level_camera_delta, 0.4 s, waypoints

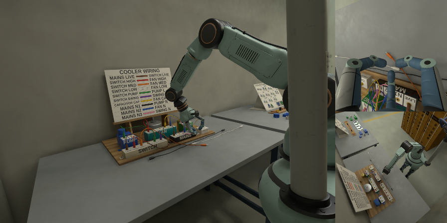R 146 322 889, 48 88 2, -88 48 -2, 23, tips 0 -20 133, 17 9 132, -17 10 133. Base. Camera 1227, -1 22 98, 100 6 0

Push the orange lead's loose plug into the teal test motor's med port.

R504549534500520500501t500500500i500500500m500500500
